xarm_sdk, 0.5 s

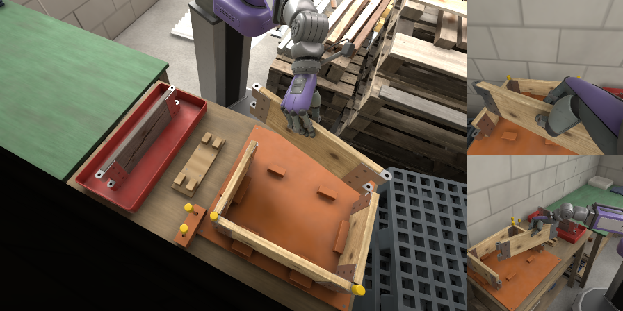R 604 -352 261, 58 10 -81, 18 -98 0, 12, tips 16 33 122, 21 61 122, 4 60 122, -13 59 119, -27 58 108. Base. Camera 716 -732 745, -33 33 -88, 65 76 3
arm.set_servo_cartesian([604.4, -351.7, 260.6, 179.8, -36.0, 10.4])
arm.set_gripper_position(112)
arm.move_thumb(15.7, 33.4, 121.8)
arm.move_index(21.4, 61.0, 122.5)
arm.move_middle(4.4, 60.3, 122.4)
arm.move_ring(-12.6, 59.3, 119.1)
arm.move_little(-26.6, 58.5, 107.6)
base.move(0.0, 0.0, 0.0)

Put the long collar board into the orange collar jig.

arm.set_servo_cartesian([635.1, -294.2, 207.0, 180.0, -36.2, 26.8])
arm.set_gripper_position(0)
arm.move_thumb(18.1, 63.5, 106.8)
arm.move_index(20.4, 44.5, 117.4)
arm.move_middle(4.7, 50.6, 118.0)
arm.move_ring(-12.2, 56.0, 118.0)
arm.move_little(-26.5, 58.1, 107.6)
base.move(0.1, 0.0, 0.0)
